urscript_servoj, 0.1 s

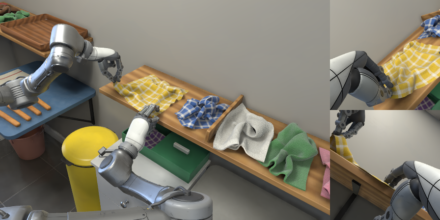R joints 71 50 -104 109 -47 -83 129, 685 -87 1054, 92 19 -34, 34 7 94, 66, tips 12 10 134, 25 92 135, 7 92 135, -11 43 71. L joints 56 30 -27 118 30 -102 47, 679 105 1143, 23 -8 -97, -95 17 -24, 0, tips 18 -44 133, 26 -56 135, 7 -54 134, -11 -46 61. Torso joints 724. Base. Camera 162 -572 1637, 62 51 -60, 67 -74 7
servoj([1.2376, 0.8779, -1.8091, 1.9034, -0.8239, -1.4422, 2.2433]) # right
rq_move(94) # right
set_thumb([0.012, 0.010, 0.134]) # right
set_index([0.025, 0.092, 0.135]) # right
set_middle([0.007, 0.092, 0.135]) # right
set_ring([-0.011, 0.043, 0.071]) # right
servoj([0.9786, 0.5162, -0.4746, 2.0680, 0.5258, -1.7789, 0.8223]) # left
rq_move(255) # left
set_thumb([0.018, -0.044, 0.133]) # left
set_index([0.026, -0.056, 0.135]) # left
set_middle([0.007, -0.054, 0.134]) # left
set_ring([-0.011, -0.046, 0.061]) # left
set_torso([0.724])
set_base([0.000, 0.000, 0.0000])

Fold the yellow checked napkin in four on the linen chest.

servoj([1.2347, 0.8742, -1.8103, 1.8998, -0.8256, -1.4434, 2.2444]) # right
rq_move(93) # right
set_thumb([0.012, 0.010, 0.133]) # right
set_thumb([0.020, -0.062, 0.126]) # left
set_index([0.023, -0.045, 0.131]) # left
set_middle([0.006, -0.048, 0.131]) # left
set_ring([-0.011, -0.046, 0.060]) # left
